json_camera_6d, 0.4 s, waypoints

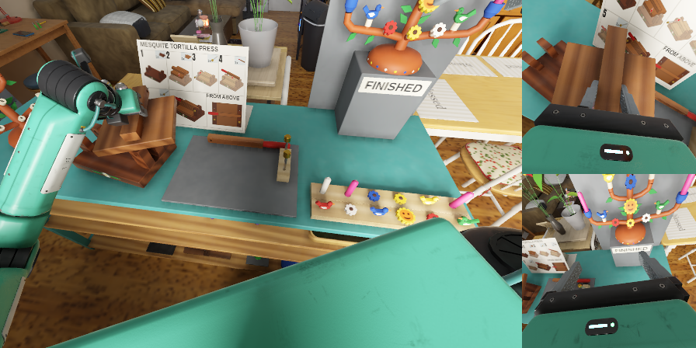R 337 -271 310, -4 -37 93, 100 2 5, 110. L -354 -169 567, -12 -8 99, 98 -19 10, 40. Base. Camera 560, 0 -60 -80
{"right": {"position": [0.337, -0.271, 0.310], "rotation": [0.036, -0.928, -0.371, 0.999, 0.019, 0.050], "gripper": 0.110}, "left": {"position": [-0.354, -0.169, 0.567], "rotation": [-0.178, -0.978, -0.104, 0.977, -0.189, 0.099], "gripper": 0.040}, "base": [0.000, 0.000, 0.000]}

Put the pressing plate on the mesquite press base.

{"right": {"position": [0.337, -0.270, 0.310], "rotation": [0.036, -0.927, -0.373, 0.999, 0.019, 0.050], "gripper": 0.110}, "left": {"position": [-0.415, -0.177, 0.572], "rotation": [-0.496, -0.844, -0.201, 0.787, -0.536, 0.307], "gripper": 0.030}, "base": [0.000, 0.000, 0.000]}
